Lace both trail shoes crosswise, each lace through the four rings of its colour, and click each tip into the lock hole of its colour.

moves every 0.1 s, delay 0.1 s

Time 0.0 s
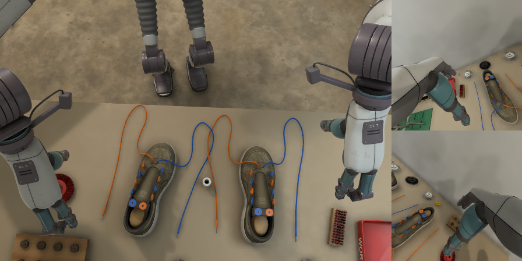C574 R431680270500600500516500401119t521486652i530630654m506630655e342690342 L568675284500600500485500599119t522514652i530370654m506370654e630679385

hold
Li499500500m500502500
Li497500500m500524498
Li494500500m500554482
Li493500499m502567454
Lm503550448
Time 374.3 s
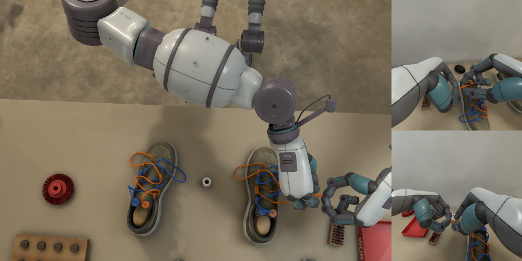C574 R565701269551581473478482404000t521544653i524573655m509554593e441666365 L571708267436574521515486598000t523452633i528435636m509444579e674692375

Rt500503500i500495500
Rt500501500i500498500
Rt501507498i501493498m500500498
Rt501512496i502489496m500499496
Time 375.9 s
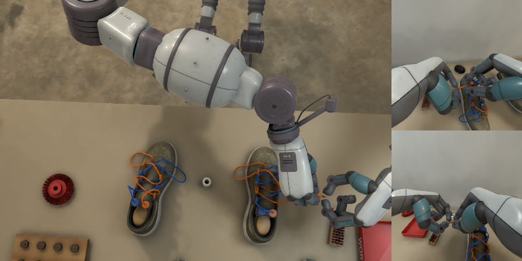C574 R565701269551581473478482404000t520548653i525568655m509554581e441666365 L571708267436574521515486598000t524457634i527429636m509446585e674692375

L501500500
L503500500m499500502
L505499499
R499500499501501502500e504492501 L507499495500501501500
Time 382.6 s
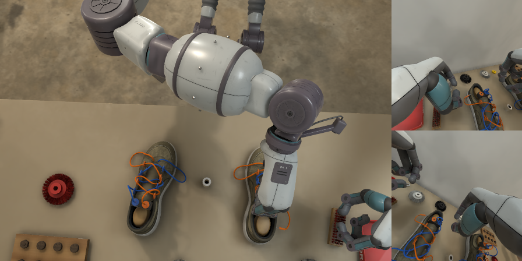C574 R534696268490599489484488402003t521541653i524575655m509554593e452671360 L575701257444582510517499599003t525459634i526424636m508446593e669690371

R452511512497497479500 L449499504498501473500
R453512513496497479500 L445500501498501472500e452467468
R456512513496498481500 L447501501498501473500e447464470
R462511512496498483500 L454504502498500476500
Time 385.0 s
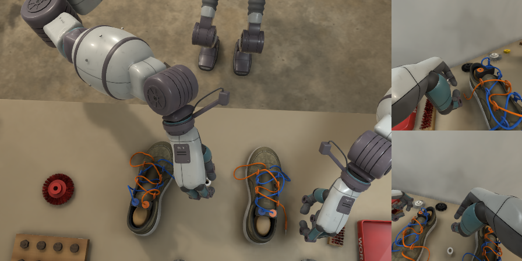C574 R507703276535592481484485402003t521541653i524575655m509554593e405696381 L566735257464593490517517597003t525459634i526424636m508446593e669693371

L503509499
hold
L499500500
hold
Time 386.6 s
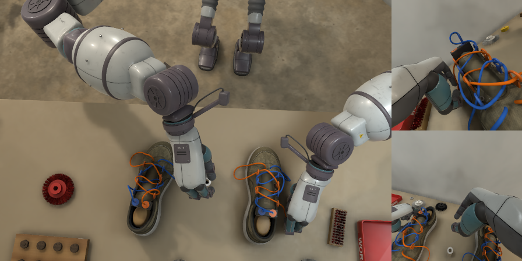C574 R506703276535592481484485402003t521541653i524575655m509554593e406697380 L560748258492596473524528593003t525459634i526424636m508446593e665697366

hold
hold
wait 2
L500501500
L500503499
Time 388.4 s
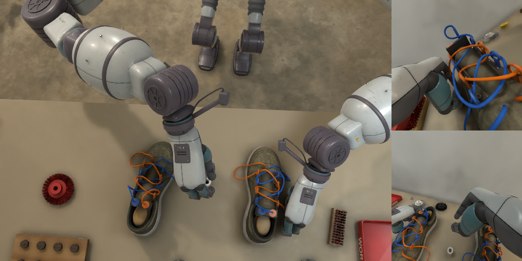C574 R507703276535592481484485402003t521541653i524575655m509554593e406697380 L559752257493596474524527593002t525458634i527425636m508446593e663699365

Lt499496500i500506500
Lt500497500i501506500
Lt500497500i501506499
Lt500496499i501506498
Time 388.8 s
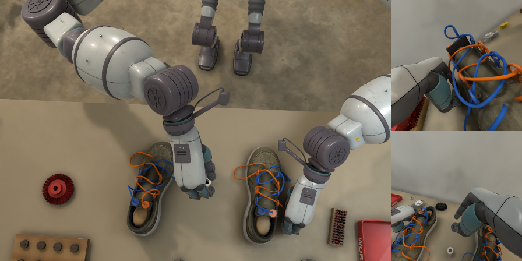C574 R507703276535592481484485402003t521541653i524575655m509554593e406697380 L559752257493596474524527593000t524453634i528432637m508446593e663699365

Lt500495499i501506498
Lt500499499i500502499
Lt501492495i501508495m500500498
Lt502485491i503515490m500501496
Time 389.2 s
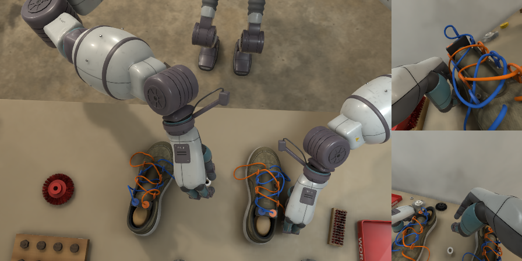C574 R507703276535592481484485402003t521541653i524575655m509554593e406697380 L559752257493596474524527593000t524453634i528434636m508446593e663699365

Lt503480488i504519487
Lt503481489i504518488m500500496
Lm500500496
Lm500500496
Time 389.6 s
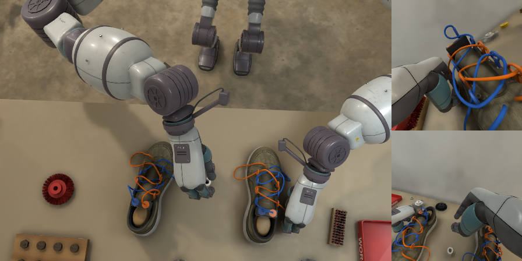C574 R507703276535592481484485402003t521541653i524575655m509554593e406697380 L559752257493596474524527593000t525451633i528436635m508446588e663699365

Lm500500496
Lm500500496
L500499500m500500496
L500496499501500500500m500500496
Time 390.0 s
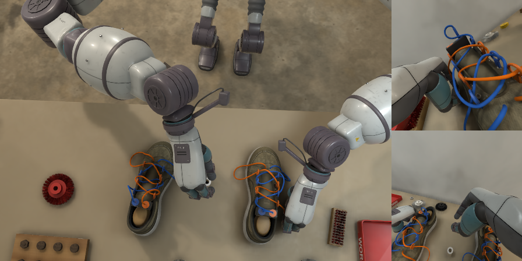C574 R507703276535592481484485402003t521541653i524575655m509554593e406697380 L559752257493596474524527593000t525451633i528436635m508446583e663699365

L501491499m500499497
L502484498503501499500e500488500
L503478498504502499500m500498498e498483499
L504472497505503498500
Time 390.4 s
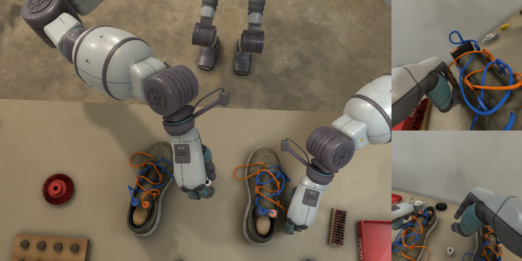C574 R507703276535592481484485402003t521541653i524575655m509554593e406697380 L560747257494597477526524594000t525451633i528436635m508445580e663696365

L505469497506505498500
L505467497507506498500
L504464497507506498500
L500464498507507496500e489478494
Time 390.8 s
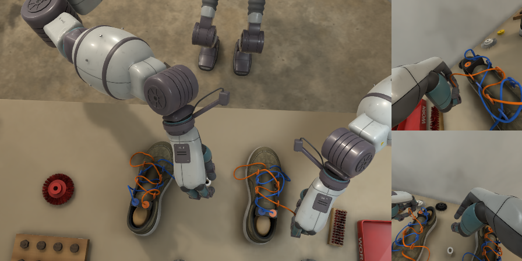C574 R507703276535592481484485402003t521541653i524575655m509554593e405697381 L562736256495599485532516593000t525451633i528436635m508444578e662689364

L496465499506507495500
L492466500504506495500
L489470501503506495500
L487476501502505495500
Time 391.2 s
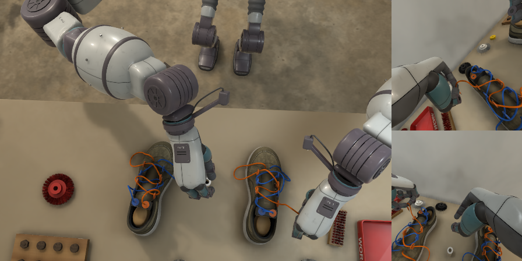C574 R506703276535592481484485402003t521541653i524575655m509554593e405696381 L560719256501600493543505590000t525451633i528436635m508444578e656681361

L485482502502504495500
Re499500500 L488487501502503496500e486488494
L491492501501503498500e492491497
L496496501500501499500
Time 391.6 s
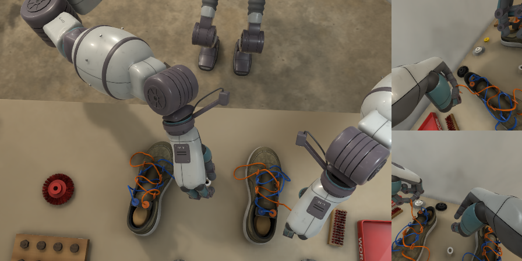C574 R506703276535592481484485402003t521541653i524575655m509554593e405696381 L555711257507600496549500587000t525451633i528436635m508444578e650676358

L499499500
hold
hold
L497499499503500501500
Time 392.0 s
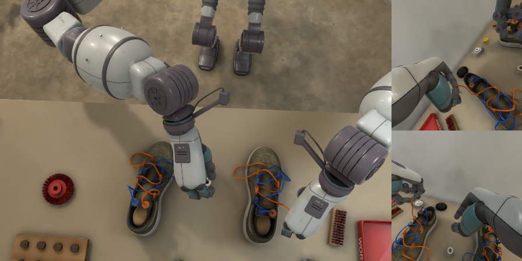C574 R507703276535592481484485402003t521541653i524575655m509554593e405696381 L554711257508600496549500587000t525451633i528436635m508444578e649674357

L494498499506500502500
L490498499508500503500
L488499499509499504500
L488499500507499503500
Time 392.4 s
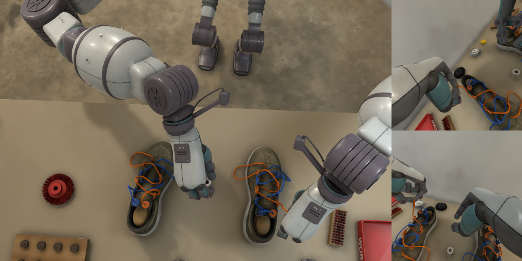C574 R507703276534592481484485402003t521541653i524575655m509554593e405696381 L551710257504600505549493587000t525451633i528436635m508444578e645674355

L489501501
L490501502
L492501502500500500500
L493501502
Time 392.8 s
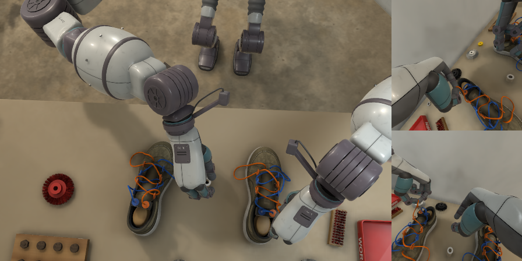C574 R507703276535592481484485402003t521541653i524575655m509554593e405696381 L546710258503599510549490587000t525451633i528436635m508444578e641675353

L495502501
hold
L499500500
hold
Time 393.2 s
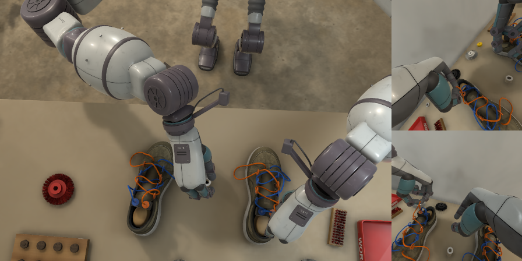C574 R507703276535592481484485402003t521541653i524575655m509554593e405696381 L545711258503599510549490587000t525451633i528436635m508444578e640675352

hold
hold
hold
hold
L500500501
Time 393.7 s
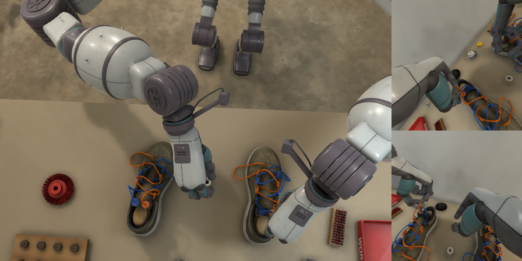C574 R507703276535592481484485402003t521541653i524575655m509554593e405696381 L544711258503599510549490587000t525451633i528436635m508444578e640675352

L500501501
L500502501
L500504501
L500505500
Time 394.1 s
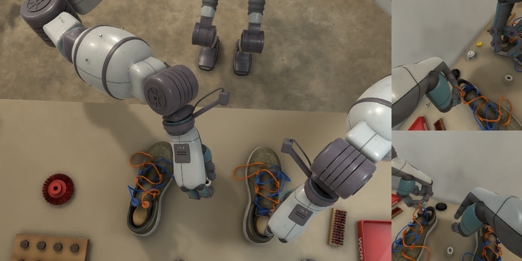C574 R507703276535592481484485402003t521541653i524575655m509554593e405696381 L544711259503599510549490587000t525451633i528436635m508444578e640675352

L500505500
L500505500
L500504500e500497500
L500503500e501499501
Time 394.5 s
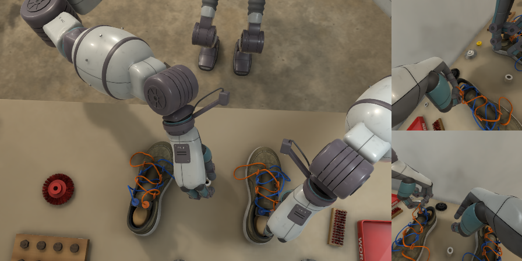C574 R507703276535592481484485402003t521541653i524575655m509554593e405696381 L544713259503599510549490587000t525451633i528436635m508444578e640676352

hold
hold
hold
hold
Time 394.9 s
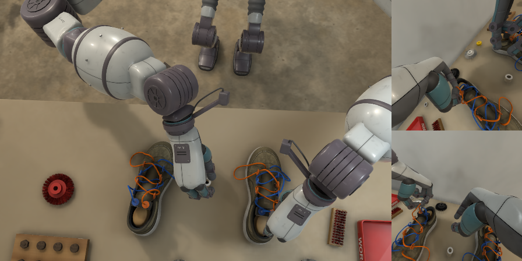C574 R507703276535592481484485402003t521541653i524575655m509554593e405696381 L544714259503599510549490587000t525451633i528436635m508444578e640676352

hold
L499501500
L498501500
L498501499
L498501499
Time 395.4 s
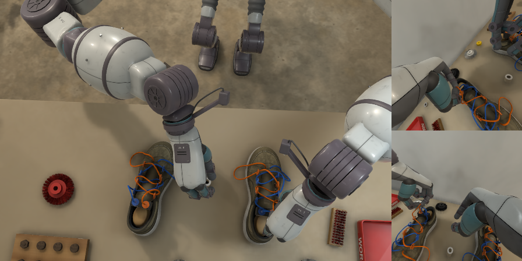C574 R507703276535592481484485402003t521541653i524575655m509554593e405696381 L544714259503599510549490587000t525451633i528436635m508444578e640676352

hold
hold
hold
L500503500
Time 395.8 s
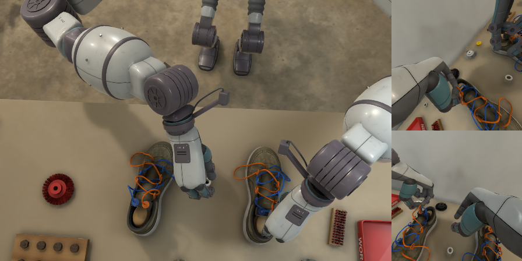C574 R507703276535592481484485402003t521541653i524575655m509554593e405696381 L544714258503599510549490587000t525451633i528436635m508444578e640676352

L499505500
L499507500
L500507500
hold
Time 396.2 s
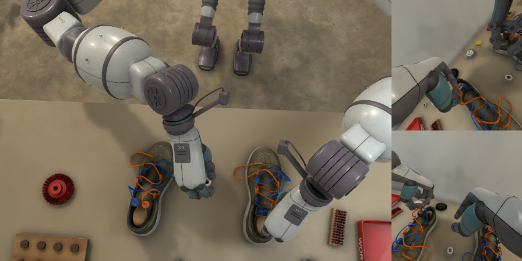C574 R507703276535592481484485402003t521541653i524575655m509554593e405696381 L543715259503599510549490587000t525451633i528436635m508444578e640676352

hold
L500502500
L500500499
L500500499
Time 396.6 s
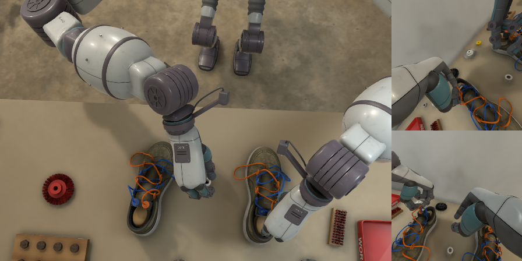C574 R507703276535592481484485402003t521541653i524575655m509554593e405696381 L543715259503599510549490587000t525451633i528436635m508444578e640677352

hold
hold
L500503500
L500506500
L500509500
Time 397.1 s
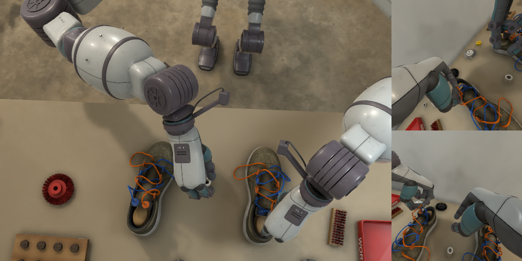C574 R507703276535592481484485402003t521541653i524575655m509554593e405696381 L543715259502599510549490587000t525451633i528436635m508444578e640677352

L500511500
L501512499
L501512499e501501500
L501512499
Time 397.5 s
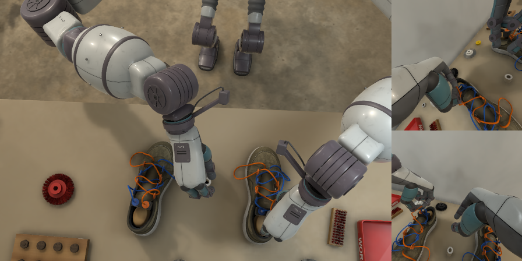C574 R507703276535592481484485402003t521541653i524575655m509554593e405696381 L543717259502600510549491587000t525451633i528436635m508444578e640678352

hold
L502504499
L502499499
L501495499
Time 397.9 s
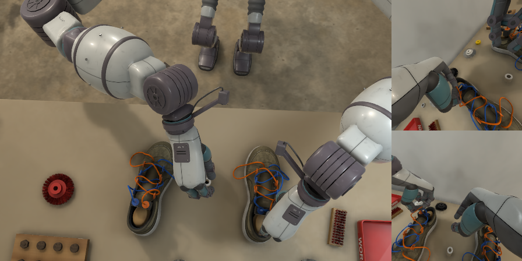C574 R506703276535592481484485402003t521541653i524575655m509554593e405696381 L543718259502599510549490587000t525451633i528436635m508444578e640677352

L501493499
L501495500
hold
L500499500
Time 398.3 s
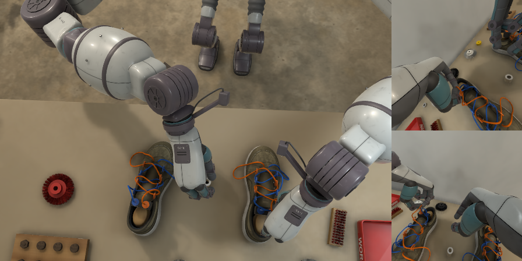C574 R507703276535592481484485402003t521541653i524575655m509554593e405696381 L543716259503599510549490587000t525451633i528436635m508444578e640676352

hold
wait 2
Lt502484490i503515489m500501501
Lt501494495i501504495m500501506
L500499500t500507499i499491499m500502512
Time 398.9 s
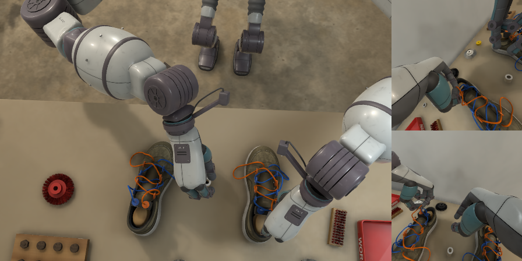C574 R507703276535592481484485402003t521541653i524575655m509554593e405696381 L543716259503599510549490587000t525451633i528436635m509444579e640676352

Lt500511500i498486500m500500510
Lt500512501i498485501m500500508
Lt500507501i499492501m500500503
Lm500500502
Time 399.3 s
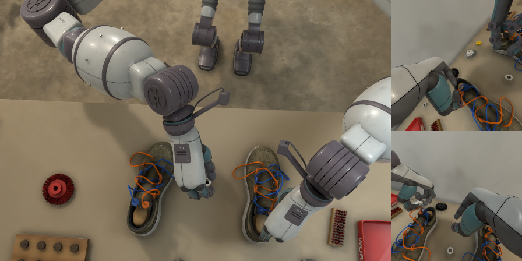C574 R507703276535592481484485402003t521541653i524575655m509554593e405696381 L543715259502599510549490587008t524462633i526421635m509445591e640676352

Li500501500m500500502
L500499500t500499500
L500497500m500500501
L500491500
L500483500
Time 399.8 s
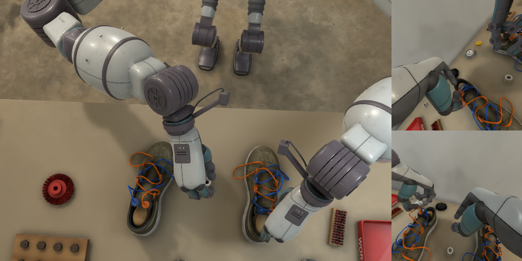C574 R507703276535592481484485402003t521541653i524575655m509554593e405696381 L543714258503599510549490587009t525462633i526421635m509446593e640676352

L499477500e496488501
L499475500e494486500
L500479500e496488501
L501486500e497493500
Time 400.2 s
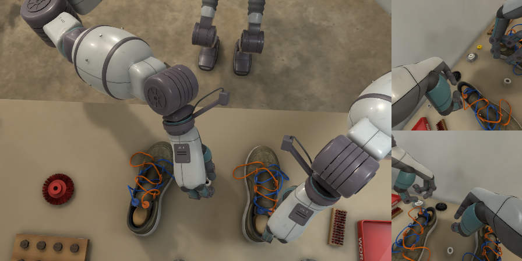C574 R507703276535592481484485402003t521541653i524575655m509554593e405696381 L543706259502599510549490587008t525462633i526421635m509446593e638672352

L501492500
L501498500
hold
L500500500
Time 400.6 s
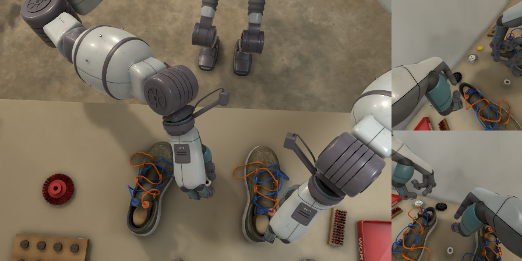C574 R507703276535592481484485402003t521541653i524575655m509554593e405696381 L543702258503599510549490587008t525462633i526421635m509446593e638670352

hold
R496499502t500496500i499504500 L501499502500499501500t499504500i499496500
R490497506501500501500t500492500i499507500 L502498506500498502500t500508500i499493500
R481493512501500502500t500489500i499510500 L505495513499496503500t500511502i499490500
R471490518501500503500t500489500i499511500 L508491520498494504500t500511502i499489501
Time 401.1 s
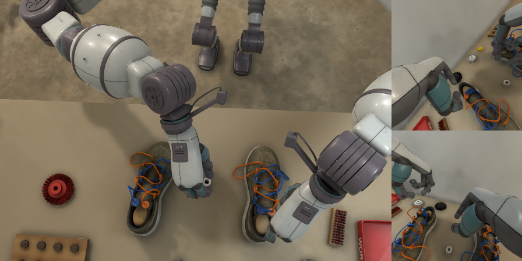C574 R505703276534592481484486402006t521539653i524577655m509554593e404696382 L544701259501599510548491587011t524464633i526419635m509446593e639670353

R465488522502500503500t500489500i498511500 L509488524497493505500t500508501i499492501
R462487523502500503500t500492500i499508500 L510488525497493505500
R462488522502500504500 L510490525498492505500t500502500e526498518
R462488522503500504500 L510491525498492505500e525496519
